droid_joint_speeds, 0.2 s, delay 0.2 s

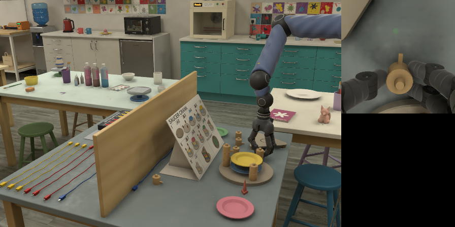R joints 90 44 -125 126 -60 -21 12, 516 -232 35, 0 0 -100, -90 44 0, 24, tips 0 -25 176, 15 22 179, -15 21 178. Torso joints 782. Base. Camera 312 1338 786, 37 -86 -34, -92 -39 -2

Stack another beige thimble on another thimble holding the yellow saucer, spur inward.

[0.35, -0.15, 0.15, 0.29, -0.23, 0.31, 0.11, 0.94, 0.000, 0.007, -0.002, 0.000, -0.009, -0.004, 0.000, -0.008, -0.003, -0.022, 0.000, 0.000, 0.00]
